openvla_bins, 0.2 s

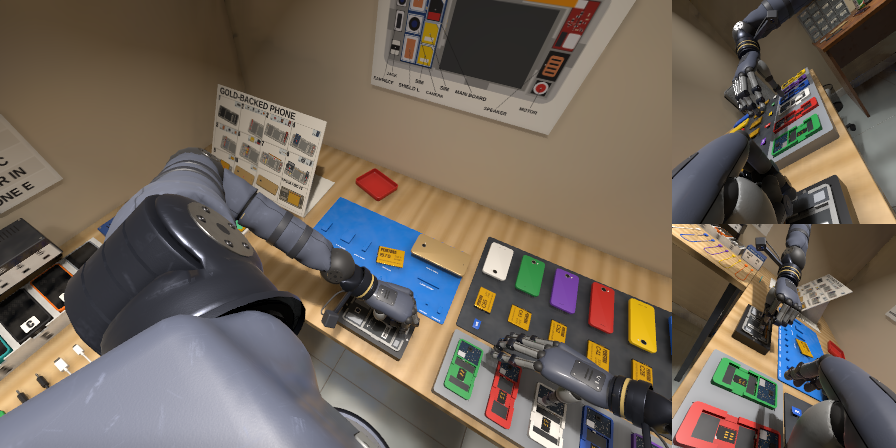R 361 294 568, -19 47 86, -70 -68 22, 96, tips 15 -12 123, 21 106 124, 4 106 125, -13 107 122, -28 104 102. L 148 237 662, 31 69 65, -87 -6 49, 0, tips 21 -44 80, 17 -47 124, 6 -44 75, -10 -40 66, -22 -38 59. Base. Head 51 51. Camera 716, 0 -63 -78

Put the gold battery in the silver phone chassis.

128 128 128 128 128 128 255 128 128 128 128 128 128 128 128 128 128 128 128 128 128 128 128 127 127 128 128 128 0 128 128 128 128 128 128 128 128 128 128 128 128 128 128 128 128 128 128 128 128
